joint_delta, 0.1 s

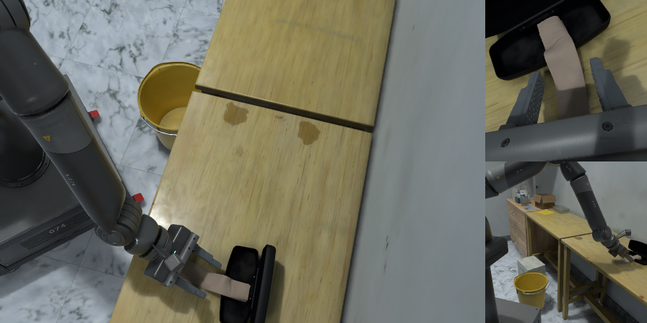R joints 65 57 -10 97 -38 -29 -149, 316 -702 718, 42 -63 -65, -83 -56 0, 55. Camera 271 -885 1700, 22 34 -91, 86 -50 2

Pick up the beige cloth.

R498506498497504497499498
